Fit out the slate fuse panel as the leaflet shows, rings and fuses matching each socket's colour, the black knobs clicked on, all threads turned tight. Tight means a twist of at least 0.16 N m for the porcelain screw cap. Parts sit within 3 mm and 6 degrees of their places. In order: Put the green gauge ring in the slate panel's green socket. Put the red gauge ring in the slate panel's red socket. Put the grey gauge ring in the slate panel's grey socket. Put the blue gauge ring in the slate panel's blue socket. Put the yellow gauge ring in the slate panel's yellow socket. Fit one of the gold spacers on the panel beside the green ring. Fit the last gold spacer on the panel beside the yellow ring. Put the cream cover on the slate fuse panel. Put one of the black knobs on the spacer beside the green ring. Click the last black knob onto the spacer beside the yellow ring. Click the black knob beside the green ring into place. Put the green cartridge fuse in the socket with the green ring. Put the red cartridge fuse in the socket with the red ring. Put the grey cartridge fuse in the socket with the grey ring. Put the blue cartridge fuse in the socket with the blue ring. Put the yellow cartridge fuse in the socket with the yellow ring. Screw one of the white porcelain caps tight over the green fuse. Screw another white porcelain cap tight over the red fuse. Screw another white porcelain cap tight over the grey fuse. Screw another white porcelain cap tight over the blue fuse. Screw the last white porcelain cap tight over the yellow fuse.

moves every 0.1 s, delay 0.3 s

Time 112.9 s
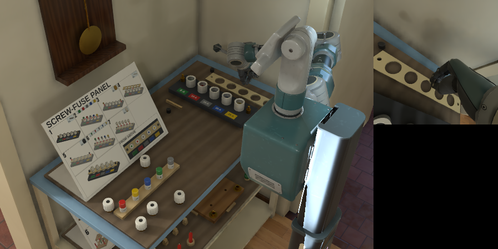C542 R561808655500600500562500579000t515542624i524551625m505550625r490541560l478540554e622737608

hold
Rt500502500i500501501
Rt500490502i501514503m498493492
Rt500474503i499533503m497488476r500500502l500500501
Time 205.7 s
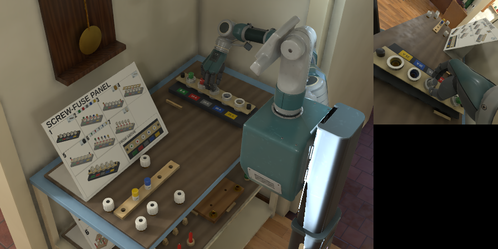C542 R530802642500600500440500420029t515525624i524569625m507569625r490540565l479540559e603741612

R475490450500511500500
R472497446500512500500
R472500446500512500500i500501500
R473501445500511500500
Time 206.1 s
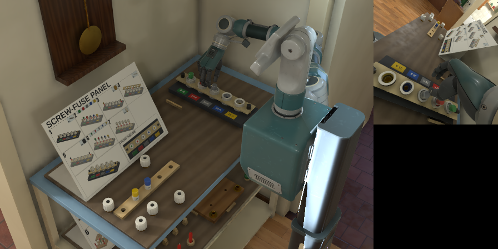C542 R524796631500600500433500425030t515524624i524569625m507570625r490540566l479539559e609738611

R473502445499511500500t501499500m500501500
R473502445499512500500e490500502
R472502446500512500500t500499500e485499503
R472501446500512501500e480500503
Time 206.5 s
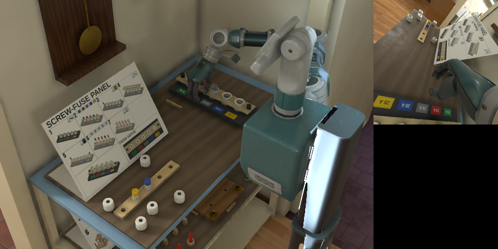C542 R512796607500600501421501438031t515524624i524570625m507570625r490540566l479539559e609739611

R472502445500512501500t500499500i500501500e475503503
R473502445500512500500e471503503
R473502446500512500500t500499500m500501500
R472501446500512500500
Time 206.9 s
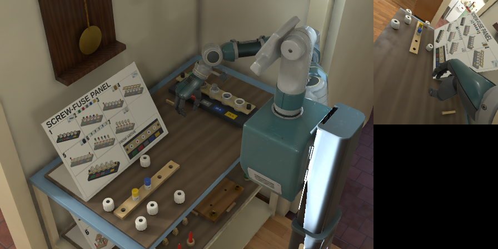C542 R501797585500600500412500452033t515523624i524571625m507571625r490540566l479539559e601739613

R473502446500512500500t500499500
R473501446500513500500
R473502446500513501500
R472503446500512501500
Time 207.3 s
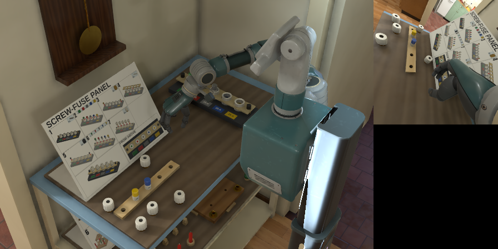C542 R491797566501600500406501465034t515522624i524571625m507571625r490540566l479539559e584742612

R472504446500512500500e443514479
R472506447500512500500
R474510449500511500500
R480516459500509500500
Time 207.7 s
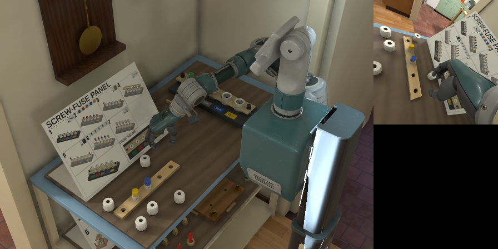C542 R480798545500600500402500481035t515522624i524571625m507572625r490540566l479539559e562748606

R487518472501506500500
R494513486
R498505495500501501500
hold
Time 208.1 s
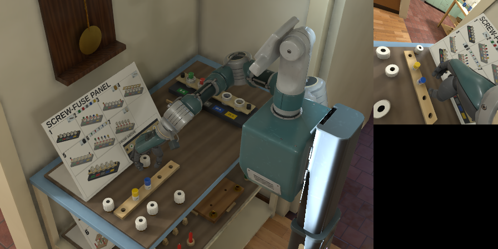C542 R471803527501600500400501495035t515522624i524571625m507572625r490540566l479539559e545755595

R501500499
hold
hold
hold
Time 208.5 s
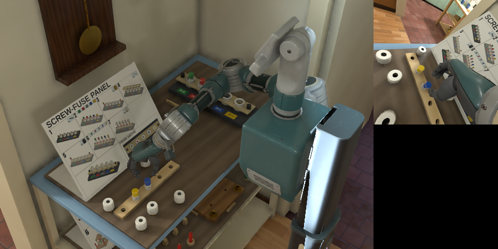C542 R470805525500600500400500497035t515522624i524571625m507572625r490540566l479539559e545756594

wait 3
R501500500
hold
R500500499
hold
hold
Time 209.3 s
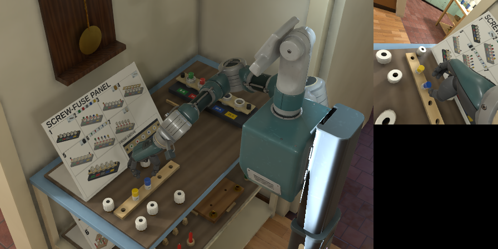C542 R470805525500600500400500497035t515522624i524571625m507572625r490540566l479539559e545756594

R503507497
R505514496
R504518496
R501517497
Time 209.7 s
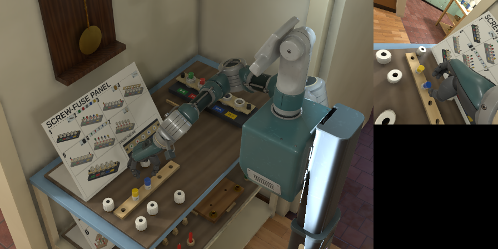C542 R470806525500600500400500497035t515522624i524571625m507572625r490540566l479539559e545757594

R500511498e500502499
Re500499500
hold
hold
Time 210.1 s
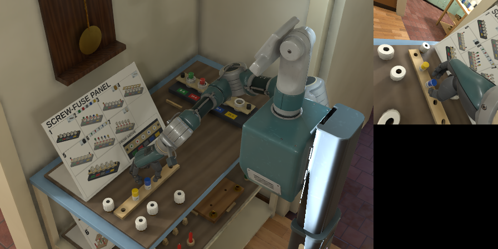C542 R471813524500600500400500497035t515522624i524571625m507572625r490540566l479539559e546760593

hold
Rt500505500i500495500m500495500
hold
Ri500495500m500495500
Rt500504500i500495500m500495500
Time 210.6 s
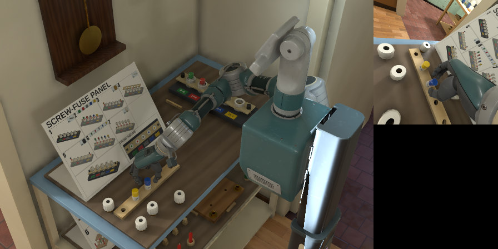C542 R471813524500600500400500497030t515524624i524569625m507569625r490540566l479539559e546760593

Rt500504500i500495500m500495500
Rt500504500i500495500m500495500
Rt500504500i500495500m500495500
Rt500499500m500499500
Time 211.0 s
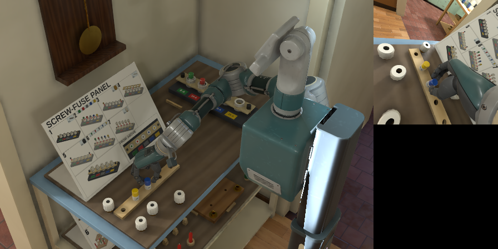C542 R471813524500600500400500497020t515529624i524563625m507563625r490540566l479539559e546760593

Rt500506498m499497498
Rt501513496i498495498m499495497r500500497l500500498
Rt502519494i498493497m499493497
Rt502517495r500500497l501500497
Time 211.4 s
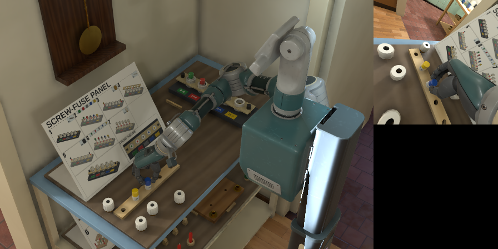C542 R471813524500600500400500497016t515530624i524560626m506561625r490540566l479539559e546760593

Ri499491497m500492497r500500497
Rr500500497l501501497
Rt501515495r500500497
hold
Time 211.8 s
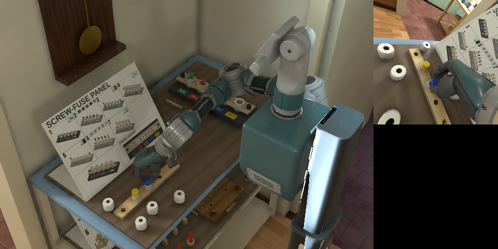C542 R471813524500600500400500497014t515532624i524560625m506560625r490540561l479539556e546760593

Rr500501497l500500498
R500499499
R501490499
R501479499r499501499l500501499
R502467501500501500500
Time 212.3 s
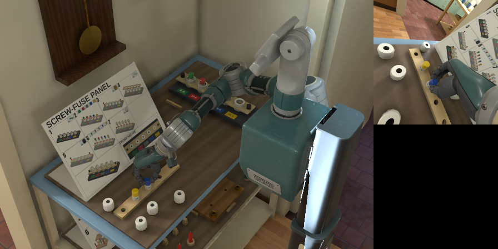C542 R471813524500600500400500497014t515532624i524560625m506560625r491540558l479540553e546760593

R505462506500503500500
R514466521500509500500r500501499l500501499e512480516
R525475536501516500500
R531484546501520499500
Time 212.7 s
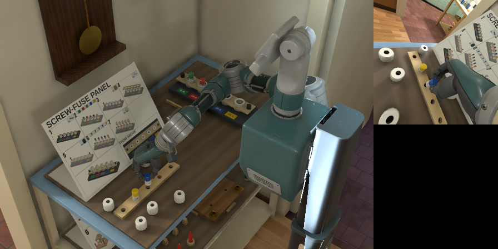C542 R472801525500600500400500498014t515532624i524560625m506560625r490541557l479541552e546755595

R533490547500521499500
R532495547500521499500e543495521
R532496547500521500500e544493518
R532496548501521500500e545493516
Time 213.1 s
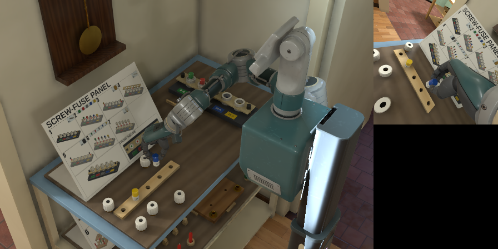C542 R481794540500600500402500519014t515532624i524560625m506560625r490542556l478542551e558751603

R533497547501520499500e546494513
R533497547501520499500e546493510
R532496547500521500500e546491507
R532497547500521500500e546490505
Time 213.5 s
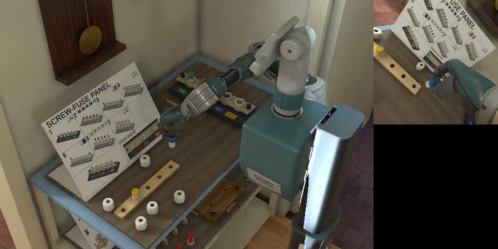C542 R496792562500600500413500549014t515532624i524560625m506560625r490542556l478542551e576748610

R532496547500521499500
R532496548501520499500
R532496548501520500500
R532496547501521500500
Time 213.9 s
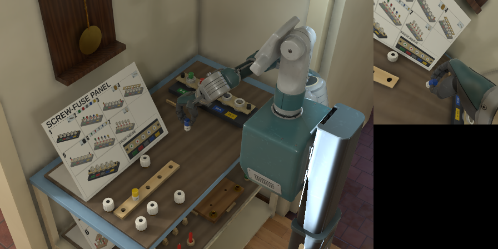C542 R509791581500600499431500572014t515532624i524560625m506560625r490542556l478542551e595744612

R532496547500521500500
R532496547500521500500e533486493
R532496547500520499500
R532497547501520500500
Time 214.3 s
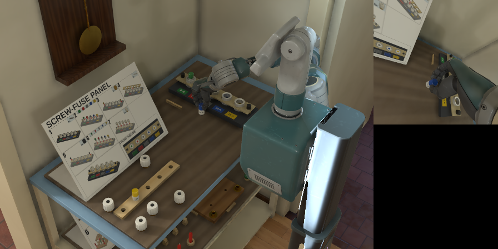C542 R521790601500600499454500589014t515532624i524560625m506560625r490542556l478542551e611741611

R532500547501520500500t500515495m500493497r500501500
R531505545501520500500
R528510540500518499500
R518517527500512499500
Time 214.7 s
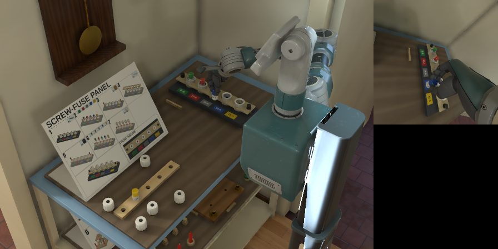C542 R532789618500600499477500597014t515532624i524560625m506560625r490542556l478542551e623736608

R509520512501506500500
R502514502501502500500
hold
hold
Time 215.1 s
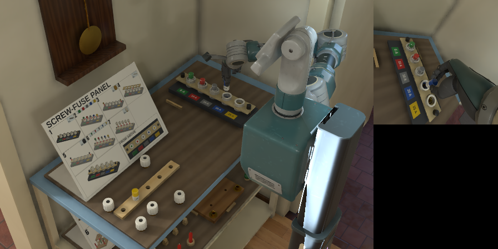C542 R542795633500600499498501600014t515532624i524560625m507560625r490543556l478542551e626736606

hold
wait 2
Ri498491496
hold
hold
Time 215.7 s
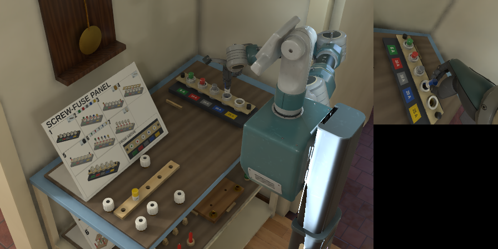C542 R542797633500600500499500600014t515532624i524560625m507560625r490543556l478542551e626737606

hold
hold
hold
hold
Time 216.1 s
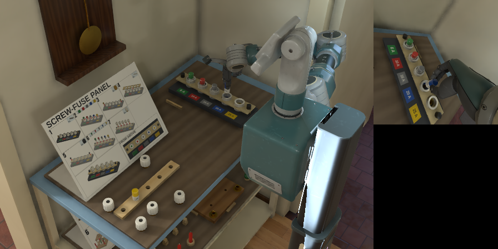C542 R542797633500600500499500600014t515531624i524559625m507560625r490543556l478542551e626737606

R501506499
R501512499
R501516498
R501514498
R500513499
R500510499
R500506499
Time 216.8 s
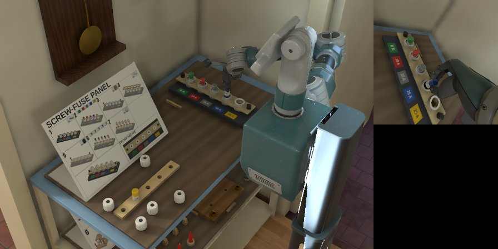C542 R542802633500600499499501600014t515531624i524559625m507560625r490543556l478542551e625738606

hold
hold
hold
Rt501508498i499496499m500496499
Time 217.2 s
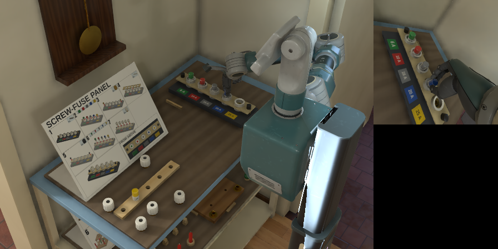C542 R542806633500600500499500600014t515531624i524559625m507560625r490543556l478542551e625739606

Rt499500500i500499500m500499500
Rt500499500i500501500m500501500
Rt500499500i500502500m500502500
Rt500499500i500502500m500503500
Rt500498500i500503500m500503500
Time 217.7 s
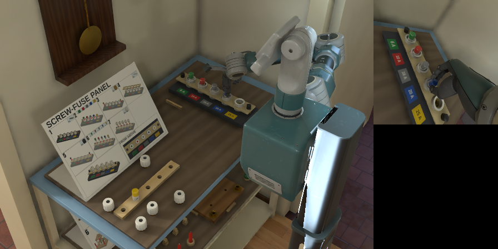C542 R542806633500600500499500600017t514529624i525560625m507561625r490543556l478542551e625739606

Rt500495500i500506500m500506500r500499502l500499501
Rr500498506l501498505
Rt501498500i499504500l500499504
Rl500499502
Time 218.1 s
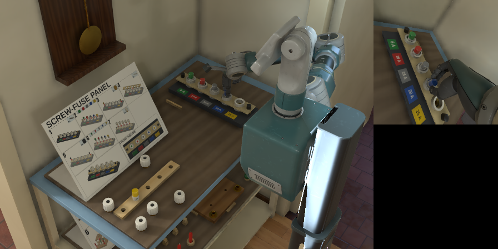C542 R542806633500600500499500600026t514526624i525566625m507567625r490542557l478541552e625739606

Rr500500502l500500502
Rr500500502
Rr500500502
Rr500500502l500500502
Rr500500502
R500498498
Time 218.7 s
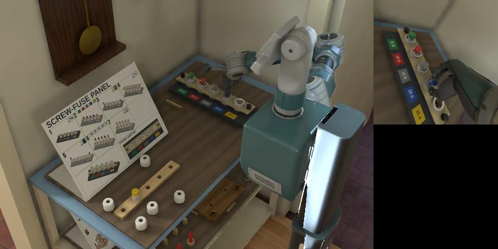C542 R542806633500600500499500600029t515525624i524569625m507569625r490541564l478540557e625739606

R500490498l501500501
R499480497
R492475486500497500500
R483477473500492500500i500501500m500501500e491495504
R473484460500489500500e483499507
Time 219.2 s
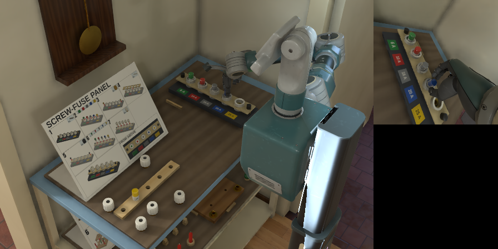C542 R542801633500600500499500600029t515525624i524569625m507569625r490541566l479540559e625738606

R468491454500487500500t500499500e476505508
R466498449500486500500
R466500449500485500500
R466501449500485500500
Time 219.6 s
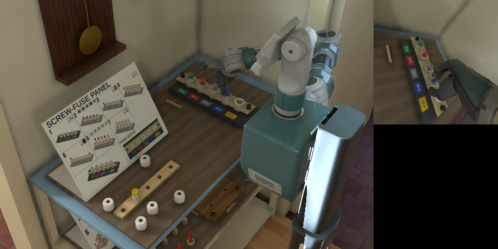C542 R533795619500600500486500599030t515525624i524569625m507570626r490541566l479540559e619738609

R466502449500486500500t500499500i500501500m500501500
R466502449500486500500
R466502449500486500500e454511501
R466502450500486500500e453509499
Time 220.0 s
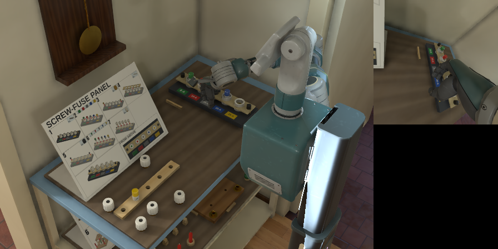C542 R518796597500600500464500593032t515524624i524570625m507570626r490541566l479540559e604744611

R467502450500486500500
R467502449499485500500
R466501449500485500500t500499500i500501500
R466501449500486500500e450507486
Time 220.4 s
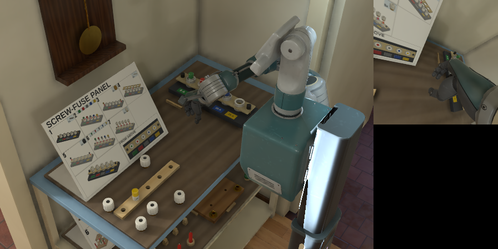C542 R506796579500600500449500586032t515523624i524570625m507571626r490541566l479540559e584749611

R466502449500486500500m500501499e451505483
R466502450500486500500e453504480
R466502450500486500500m500501500e455505477
R467501449499486500500e458505475
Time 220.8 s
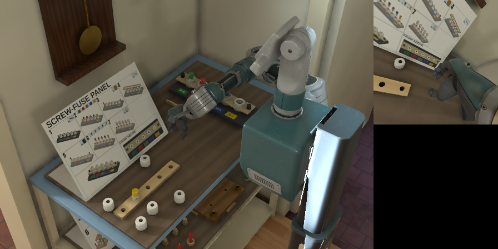C542 R492797559501600500433500574034t515523624i524571625m507571625r490541566l479540559e563753605

R467502449499485501500e461504473
R467502449500485501500e462502471
R466503450500486501500e464500470
R466506450500486500500e466501468
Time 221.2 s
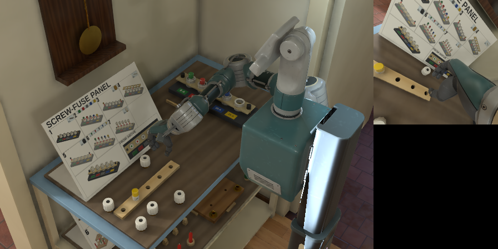C542 R477798537501600500418501557034t515522624i524571625m507572625r490541566l479540559e545755594

R468511453500487500500e471503468
R475515462500489501500e480506474
R484518474499493501500
R493513488499496501500
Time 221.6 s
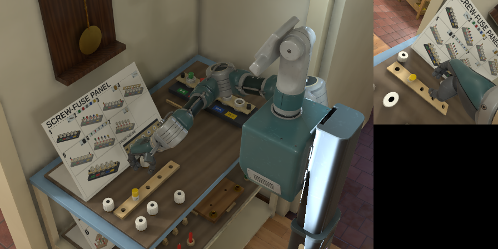C542 R464801517501600501409501540034t515522624i524571625m507572625r490541566l479540559e531755581

R498506496
hold
hold
hold
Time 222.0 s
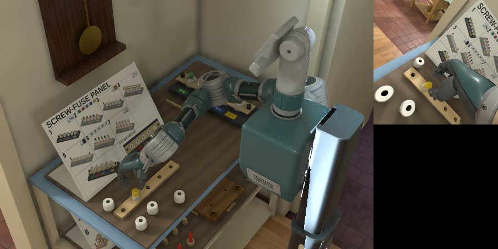C542 R461805513500600500407500535034t515522624i524571625m507572625r490541566l479540559e528757576

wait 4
R501500500
hold
hold
hold
R502506498
